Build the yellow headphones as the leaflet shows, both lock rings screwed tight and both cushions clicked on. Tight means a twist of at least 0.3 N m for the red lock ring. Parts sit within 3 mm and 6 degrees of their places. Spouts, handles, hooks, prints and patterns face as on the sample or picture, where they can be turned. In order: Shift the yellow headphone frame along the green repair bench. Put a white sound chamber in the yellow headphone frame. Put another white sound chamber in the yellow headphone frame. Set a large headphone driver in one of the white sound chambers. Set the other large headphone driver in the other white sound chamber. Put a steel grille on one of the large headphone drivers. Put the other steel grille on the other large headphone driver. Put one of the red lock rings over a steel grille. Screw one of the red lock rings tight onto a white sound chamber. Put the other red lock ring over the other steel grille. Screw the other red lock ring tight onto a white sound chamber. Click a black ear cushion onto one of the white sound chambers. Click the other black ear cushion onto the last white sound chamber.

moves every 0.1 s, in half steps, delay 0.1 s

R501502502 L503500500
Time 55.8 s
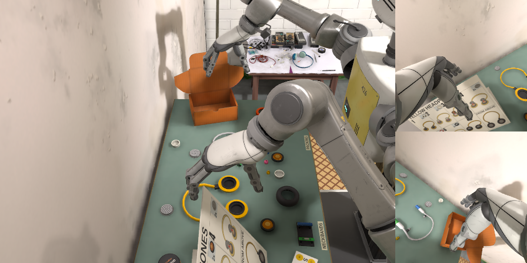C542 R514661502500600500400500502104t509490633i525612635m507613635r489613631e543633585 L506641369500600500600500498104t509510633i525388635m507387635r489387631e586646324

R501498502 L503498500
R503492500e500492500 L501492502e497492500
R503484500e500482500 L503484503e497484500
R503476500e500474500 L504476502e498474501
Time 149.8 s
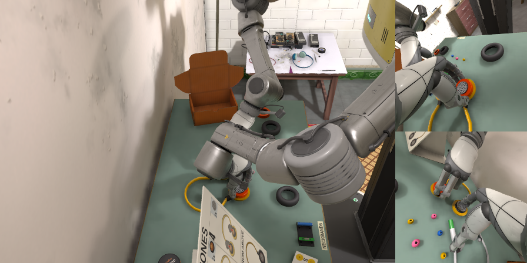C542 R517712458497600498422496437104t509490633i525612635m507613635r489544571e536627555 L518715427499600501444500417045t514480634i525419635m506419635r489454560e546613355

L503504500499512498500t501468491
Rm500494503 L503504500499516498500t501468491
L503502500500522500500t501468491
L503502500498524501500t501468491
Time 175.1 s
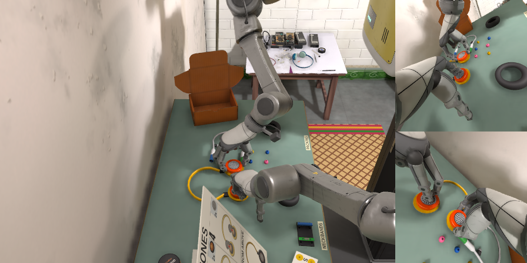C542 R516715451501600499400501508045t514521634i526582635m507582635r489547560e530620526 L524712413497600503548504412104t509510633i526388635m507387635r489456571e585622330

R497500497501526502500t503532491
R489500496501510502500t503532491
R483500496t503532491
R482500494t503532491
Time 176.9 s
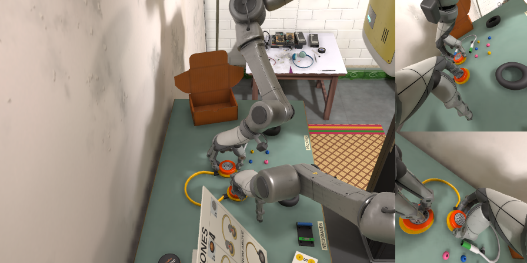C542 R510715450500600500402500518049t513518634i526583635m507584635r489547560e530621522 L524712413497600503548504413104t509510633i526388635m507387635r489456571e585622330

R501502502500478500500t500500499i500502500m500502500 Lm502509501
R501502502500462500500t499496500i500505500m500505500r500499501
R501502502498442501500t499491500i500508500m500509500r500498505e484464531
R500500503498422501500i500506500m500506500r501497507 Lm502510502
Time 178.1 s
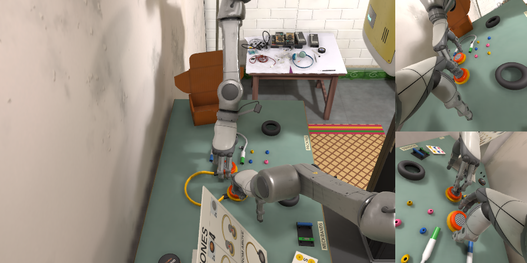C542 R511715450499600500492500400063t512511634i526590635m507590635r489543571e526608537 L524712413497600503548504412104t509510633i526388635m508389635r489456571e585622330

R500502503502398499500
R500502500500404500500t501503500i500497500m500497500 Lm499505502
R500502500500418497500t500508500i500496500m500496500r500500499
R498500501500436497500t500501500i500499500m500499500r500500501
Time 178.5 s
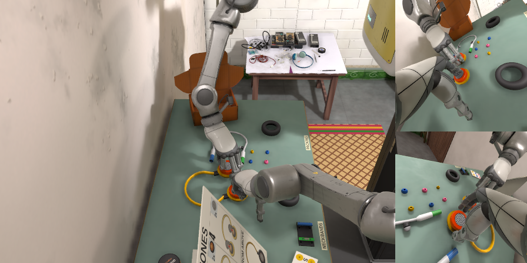C542 R510715450499600499560500420059t512513634i526588635m507589635r489543571e527612524 L524712413497600503548504412104t509510633i526388635m508389636r489456571e585622330

R500500500502454499500t500505500i500497500m500497500r501500500 Lm499505502
R501502502502474499500t500498500i500500501m501500500r500500501e510514471 Lm499504502
Rt500499500i500501500m501500500
Ri500501500m500501500 Lm499504501
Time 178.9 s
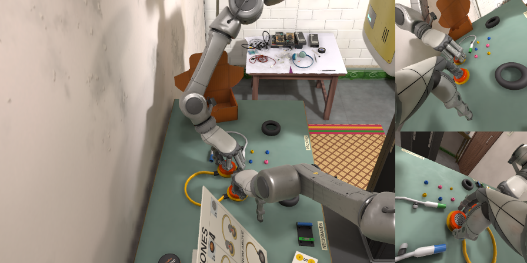C542 R511715450500600500581499441054t513516634i526587636m507586635r489543571e529615517 L524712413497600504548505412104t509510633i526388635m507388636r489456571e585621330

R500500500
Lm499503501
hold
R500502500t500502500i500498500m500498500
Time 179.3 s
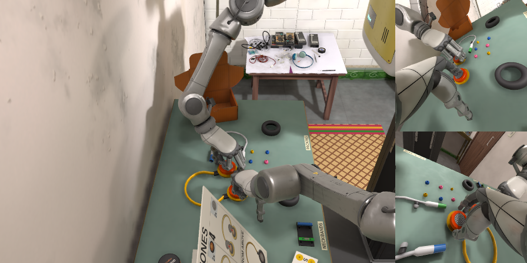C542 R510714450501600500581500441056t513515634i526587636m507587635r489543572e529615517 L524712413497600503548504412104t509510633i526388635m507388635r489456571e585621330

R500502500498504501500t501505500i500495500m500495500
R499502498i500495500m500495500
R500502500500504500500t500500499i500495500m500495500 Lm499503502
Rt500499500i500498500m500499500
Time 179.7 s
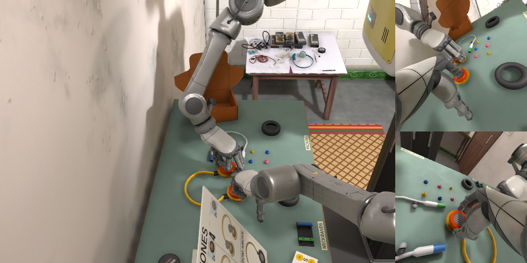C542 R510715450500600500579500439049t513517634i526582636m507582635r489543572e529615517 L524712413497600503548504412104t509510633i526388635m507388635r489456571e585621330

Rt501513498i499495499m500495498r500500498
R498502501500502500500t502526495i499490498m499490497r500500497
R498502501500514500500t503533492i499485497m499486496r500500497
R501500502500530500500t503531492r500500497
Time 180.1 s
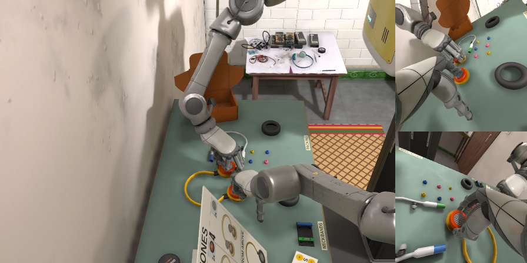C542 R510715450500600500576500435045t514519634i526581635m506581635r489543569e529615519 L524712413497600503548504412104t509510633i526388635m507388635r489456571e585621330

R501500502500552500500t503532492i498483497m500485496r500500497 Lm499502503
R501500502500570500500t503532492r500500497
R503500500498586501500t503532492r500500497
R503502500498596501500t503533491r500501497
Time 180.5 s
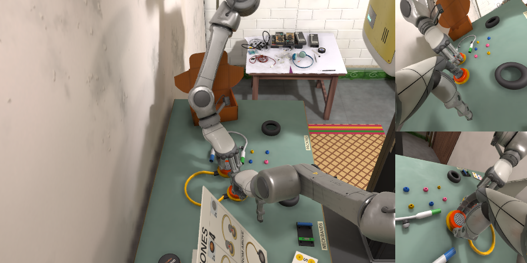C542 R510715450500600500536500407045t513519634i526580636m507580635r489543565e527611532 L524712413497600503548504412104t509510633i526388635m506385636r489456571e585621330

R503500500498600501500t503533491r500501497 Lm500506502
R503500500500600500500t503533491i498485496m500487496r500501497
R503502497500600500500t503533491r500501498 Lm500506501
R503500497500600500500t503533491 Lm500507501
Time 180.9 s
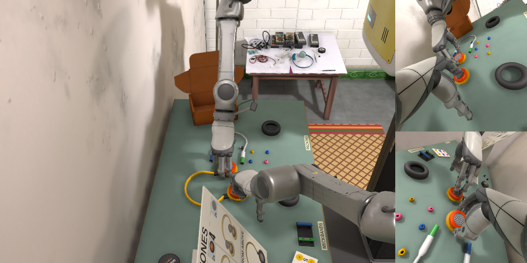C542 R510715450501600500463500407045t513518634i526579635m507580635r489545561e525606537 L524712413497600503548504412104t509510633i526388635m506385636r489456571e585621330

R503500497501600502500t503533491i498486497r500502499e498494463
R503502497501600502500t503533491e502510452 Lm501507502
R503500497501600502500t503533491 Lm501507502
R502500496501596502500t503534491e517558468 Lm501508502
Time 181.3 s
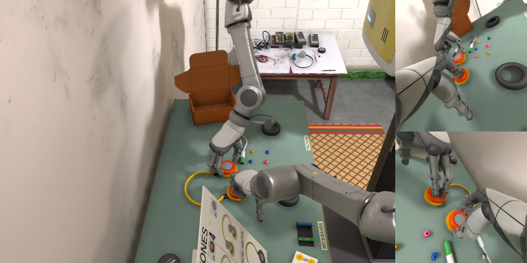C542 R510715450501600499410500457045t513519634i526580635m507580635r489547560e526609530 L524713413497600503548504412104t509510633i526388635m506386635r489456571e585622330

R502502496501588502500t503533491
R505502496501578502500t503533491
R505500496503558500500t503533491i498485497
R505500496503536500500t502524495i499489498m500490498e510516471 Lm501509503
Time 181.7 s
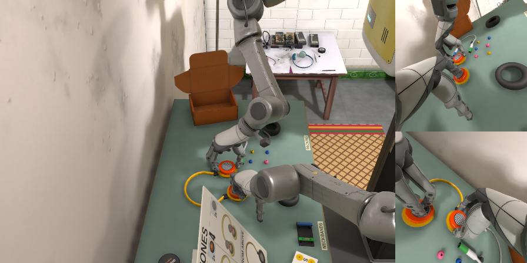C542 R510715450500600500401500512045t513519634i526580635m507580635r489547560e530621524 L524713413497600503548504412104t509510633i526388635m507386635r489456571e585622330

Rt500507499i500497499m500497499
R502500496500500500500t500499500i499500500m500499500
Rt500499500i499500500m500500499 Lm500510502
R502502499500496500500t500499500i500501500
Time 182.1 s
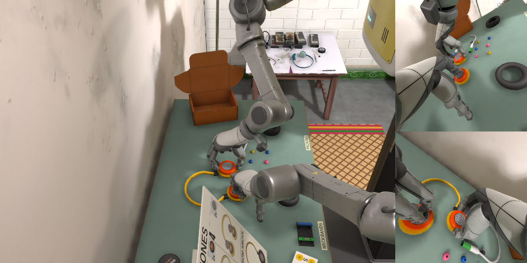C542 R510715450500600500401500517049t513517634i525582635m507582635r489547560e530621522 L524712413497600503548504412104t509510633i526388635m507386635r489456571e585622330

R502502499500486500500m500501500
R502502499500470500500t500497500i500503500m500503500 Lm501510502
R502502499497450500500t499494499i500506500m500507500r500498503e486470527
R501502502497432500500t499494500i500507500m500508500r500497507
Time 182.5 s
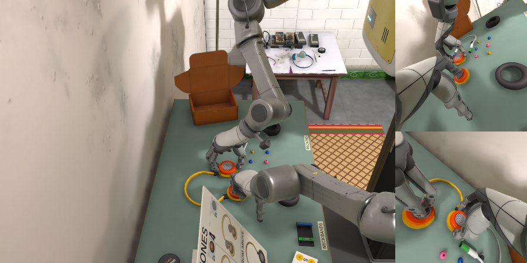C542 R510715449500600500400500496056t513514634i526586635m507586635r489546561e529618525 L524712413497600503548504412104t509510633i526388635m507386635r489456571e585622330

R501500502500414500500t500497500m500505500r500497507e481454544
R501500504500402500500m500501500r500499506 Lm500510503
R501502504499398498500t500501500r500500504e487458541
R501502504499396498500r500500503
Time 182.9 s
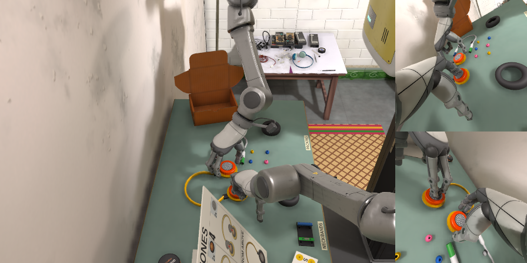C542 R510715449499600500426500433063t512511634i526590635m507590635r489543570e526609534 L524712413497600503548504412104t509510633i526388635m507387635r489456571e585622330

R501502504499396498500
R498500504499396498500
R498502504499396498500 Lm500509502
R498502504499398498500t500502500i500498500m500498500
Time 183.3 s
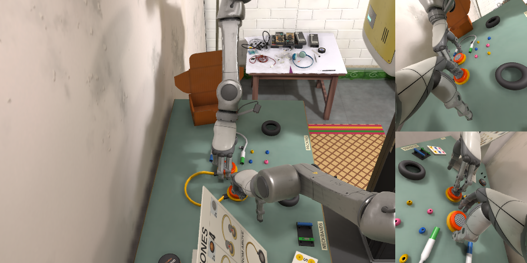C542 R510715449499600500494500400063t512511634i526590635m507590635r489543571e526608537 L524712413497600503548504412104t509510633i526388635m507388636r489456571e585622330

R500502503500396497500t500505500
R500500500500400497500t501515499i499493500m500494500r500500498
R500500500502412499500t500502500i500499500m500499500r500500501
R500500500500426500500t500508499i500495499m500495499r500500499
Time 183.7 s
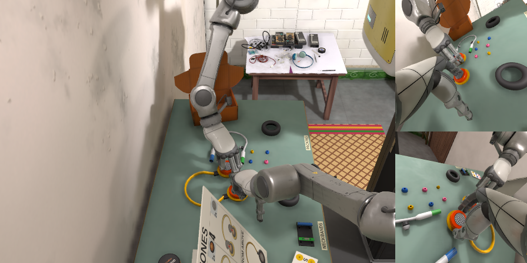C542 R510715450500600500561500421051t513519634i525585635m507586635r489543570e527612525 L524712413497600503548504412104t509510633i526388635m507388635r489456571e585622330

R499500498500448500500t501517497i499491499m500492498r500500497
R500502500502468499500t502528493i499486498m500487497e512520464
Rt502527493i499487498m499488497r500500497 Lm501508502
R502502499500496500500t502530492i499484497m499485496r500500497
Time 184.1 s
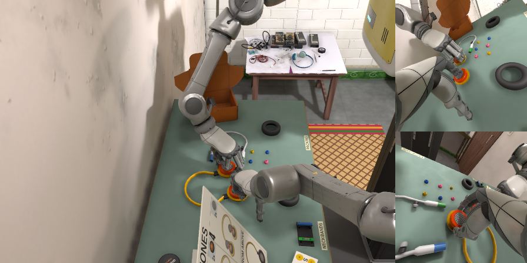C542 R510715450500600500580500441045t514521633i526583635m506583634r489543567e529616517 L524712413497600503548504412104t509510633i526388635m507388635r489456571e585622330

Rt502529493m500485497r500500497
Rt502529492r500501497
R502500499500504500500t502530492r500501497
R503502500500514500500t502531492r500501497 Lm500508501
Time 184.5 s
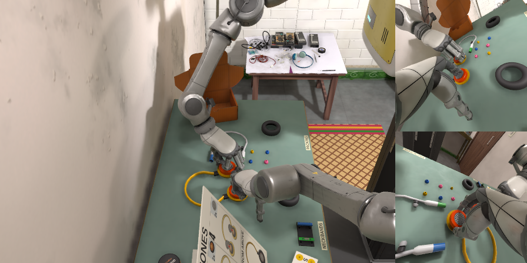C542 R510715450500600500580500440045t514521634i526582635m507582635r489544563e529616517 L524712413497600503548504412104t509510633i526388635m507388635r489456571e585622330

R503502500500530500500t502531492r500501498
R501502502500552500500t502531492i498486498r500501498 Lm500507502
R501502502500572500500t502531492r500502499
R503502500500586500500t502531491
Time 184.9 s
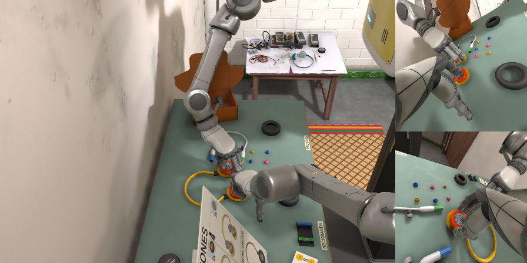C542 R510715450500600500553500415045t514520634i526581635m507582635r489546561e527613528 L524713413497600503548504412104t509510633i526388635m507387635r489456571e585622330

R502502499498596501500t503531491
R502502499498600501500t503531491
R502502499498602501500t503531491
R502502499498600501500t503531491
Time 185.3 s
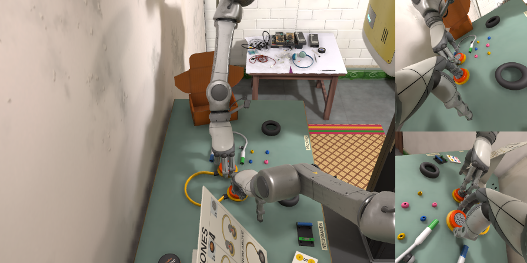C542 R510715450500600500483500402045t514520634i526581635m507581635r489547561e526607537 L524712413497600503548504412104t509510633i526388635m507387635r489456571e585622330

R500502497500600500500t503532491m499488496
R500502497500600500500t503532491
R500502497501600502500t503532491e503512456
R503502497501600502500t503532491
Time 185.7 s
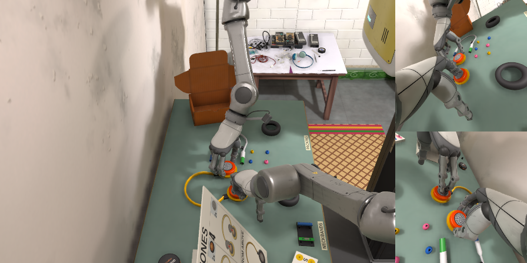C542 R510715450501600499420500440045t514520634i526581635m506581635r489547561e525607532 L524712413497600503548504412104t509510633i526388635m507387635r489456571e585622330

R502502496501598502500t503532491e518558465
R502502499503590500500t503531491
R502502499503578500500t502531491m500487496
R502502499504558502500t502530492
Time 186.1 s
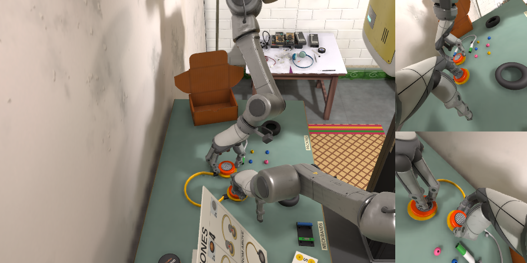C542 R510715449501600499400501502045t514521634i526581635m506582635r489547561e529619525 L524712413497600503548504412104t509510633i526388635m507387635r489456571e585622330

R503502500503538500500t501522495i498490498m500490497 Lm500508503
R501502502t500506499i500497499m500497499
R500500500501500502500t500499500i500501500m500501500
hold
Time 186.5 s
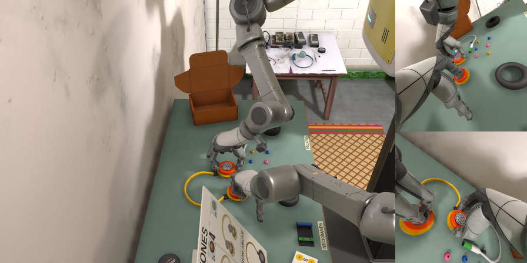C542 R510715449500600500402500518048t513519634i526582635m506583635r489547561e531622522 L524712413497600503548504412104t509510633i526388635m507387636r489456571e585622330

R501502502500496500500i500501500e496490498
R501502502499486498500t500500499i500501500m500501500
R501502502500470500500t500498500i500503500m500503500
R501502502500450500500t499492500i500506500m500508500r500498503
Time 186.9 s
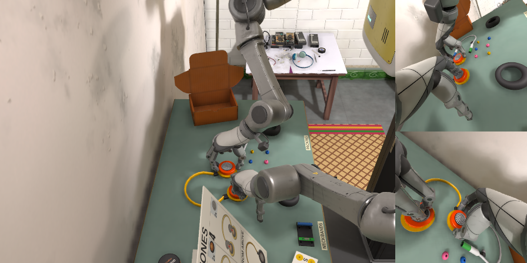C542 R510715449500600500400500506051t513518633i526584635m506585635r489547561e530620524 L524712413497600503548504412104t509510633i526388635m507387636r489456571e585622330

R500502503500432500500t499492500i500506500m500508500r500497507e484462537
R500500503499416498500t499495500m501504500r500497507e480448542 Lm501507502
R500500503499402498500t500499500i499501500m501500500r500499506
R501502502499396498500m500498500r500500504e488458546
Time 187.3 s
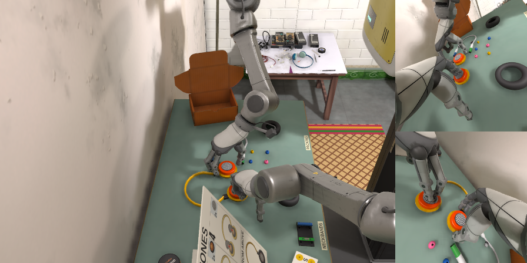C542 R510715449500600501414500448064t512510633i526590635m507592635r489543568e526611532 L524712413497600503548504412104t509510633i526388635m507387636r489456571e585622330

R501502504499396498500 Lm500507501
R501502504499396498500
R500500503499396498500r500500501
R498500504499398498500
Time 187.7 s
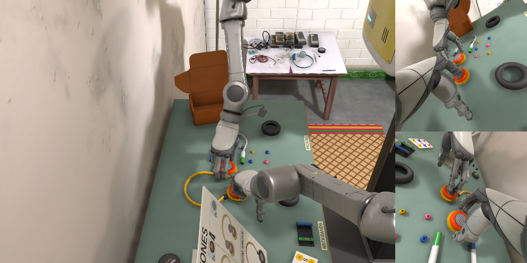C542 R510715449499600501475500403063t512511633i525590635m506590635r489544571e525607537 L524713413497600503548504412104t509510633i526388635m507387635r489456571e585622330

R498500504499398498500t500503500i500498500m500498500
R500502503499396498500t500505500
R500502500500398497500t501515499i500493500m500494499r500500498
R498500501500410497500t500502500i500499500m500499500r501500500 Lm501507503
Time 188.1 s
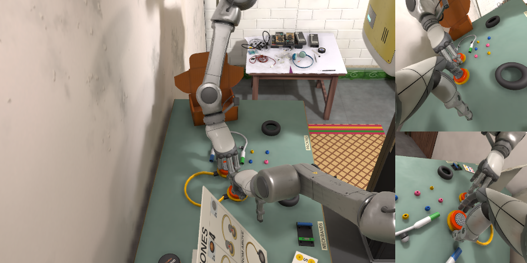C542 R510715450499600500549500413054t513517633i525587635m506587635r489544571e526611528 L524712413497600503548504412104t509510633i526388635m507387635r489456571e585622330

R500500500502426499500t500508500i500495500m500495500r500500498
R502502499500448500500t501517498i499492499m500492499r500500497
R502500499500470500500t502529493i499485498m500485497e512522470
R502502499502486499500t502529493i499486498r500500497
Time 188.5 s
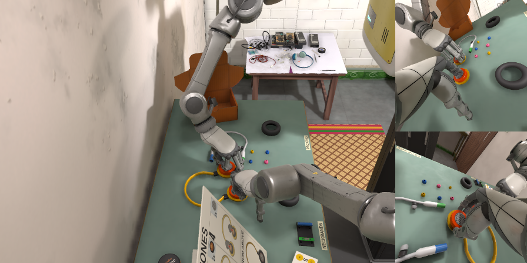C542 R510715450500600499580500440045t514521634i525582635m506583635r489544568e529615517 L524712413497600503548504412104t509510633i526388635m507387635r489456571e585622330

Rt503531491i499484497m500485496r500500497 Lm500507502
R502500499500500500500t502530492r500500497
Rt502531491r500501497
Rt503531491r500501497
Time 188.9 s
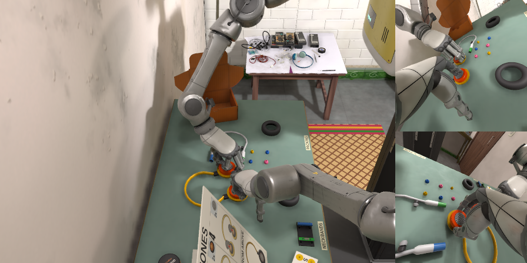C542 R510715450500600500581500441045t514521634i526582635m506582635r489544564e529616517 L524712413497600503548504412104t509510633i526388635m507387635r489456571e585622330

R503500500500502500500t503531491r500501497
R503500500500514500500t503531491r500501498
R503502500500530500500t503531491 Lm500506502
R503502500500552500500t503531491r500502499
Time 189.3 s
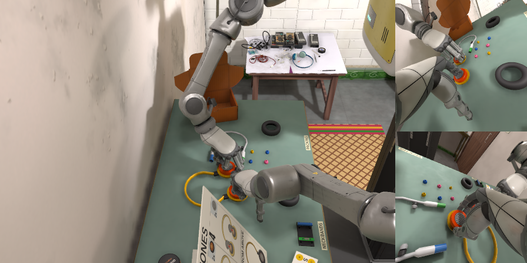C542 R510715450500600500574500432045t514521634i526582635m507582635r489545561e529615520 L524712413497600503548504412104t509510633i526388635m507388635r489456571e585622330

R502502499500572500500t503531491
R502502499498588501500t503531491
R502500499498596501500t503531491 Lm501506502
R502500499497600500500t503532491
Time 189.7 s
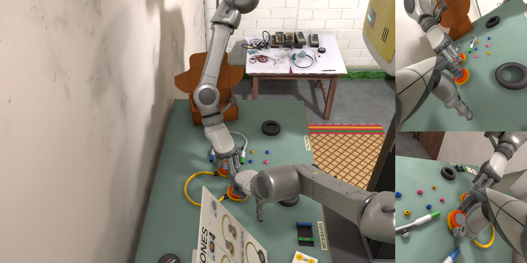C542 R510715450500600501511501401045t514520634i526581635m507582634r489547560e526611535 L524712413497600503548504412104t509510633i526388635m507388635r489456571e585621330

R502502499497600500500t503532491m500486497
R500500497498600501500t503532491 Lm501505502
R500500497501600502500t503532491
R499502498501600502500t503532491i498486497
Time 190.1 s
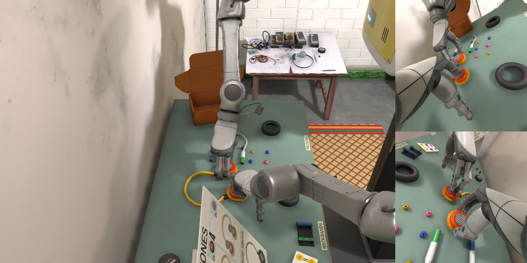C542 R510715450501600500448500415045t514520634i526581635m507582635r489547560e525605535 L524712413497600503548504412104t509510633i526388635m507388635r489456571e585622330

R499502498501600502500t503532491
R500502500501600502500t503532491e508530460
R502502499501598502500t503532491e517558468
R502502499501590502500t503532491
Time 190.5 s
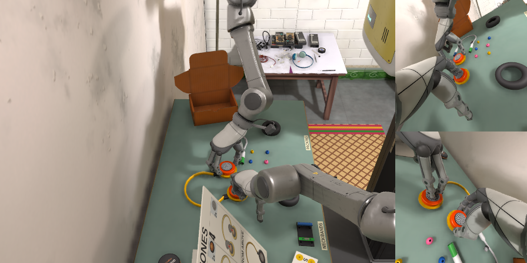C542 R510715449501600499404500473045t514521634i526581635m507582635r489547560e527613528 L524712413497600503548504412104t509510633i526388635m507387635r489456571e585622330

R500502500503576500500t503532491 Lm500506502
R500502500503556500500t503531491
R500502500501536502500t502523495i499490498m500490497
Rt501507499i500497499m500497499
